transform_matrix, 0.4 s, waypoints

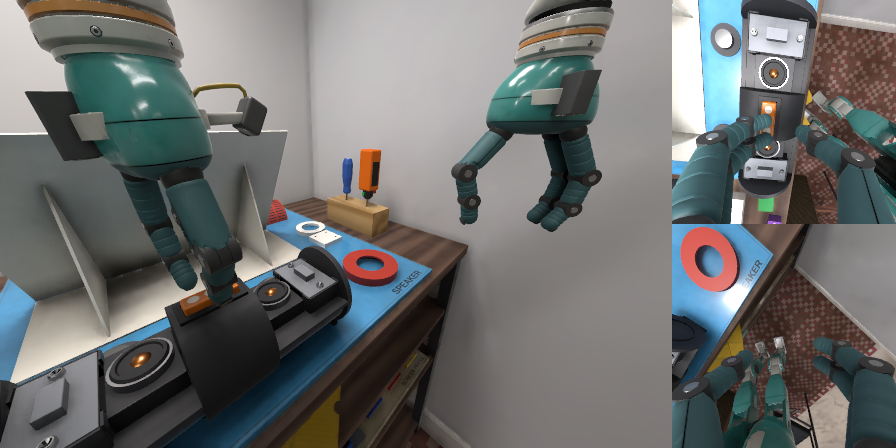R 415 -254 987, -1 0 -100, -23 -97 0, 66, tips 0 -42 145, 12 41 147, -12 41 147. L 374 64 965, 4 -7 -100, -78 -63 1, 25, tips 0 22 145, 12 -21 147, -12 -20 147. Base. Head -9 23. Camera 200 -15 1078, 91 -15 -39, -16 -99 0
right matrix: 0.973 -0.233 -0.008 0.415 -0.233 -0.973 -0.002 -0.254 -0.008 0.004 -1.000 0.987; gripper: 0.066; thumb: 0.000 -0.042 0.145; index: 0.012 0.041 0.147; middle: -0.012 0.041 0.147
left matrix: 0.628 -0.777 0.041 0.374 -0.774 -0.629 -0.073 0.064 0.083 0.014 -0.996 0.965; gripper: 0.025; thumb: 0.000 0.022 0.145; index: 0.012 -0.021 0.147; middle: -0.012 -0.020 0.147
base: 0.000 0.000 0.000
head: -0.164 0.398

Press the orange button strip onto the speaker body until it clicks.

right matrix: 0.974 -0.225 -0.014 0.416 -0.225 -0.974 -0.002 -0.254 -0.013 0.005 -1.000 0.986; gripper: 0.067; thumb: 0.000 -0.043 0.145
left matrix: 0.578 -0.816 0.002 0.378 -0.816 -0.578 -0.016 0.061 0.014 0.007 -1.000 0.952; gripper: 0.026; index: 0.012 -0.022 0.147
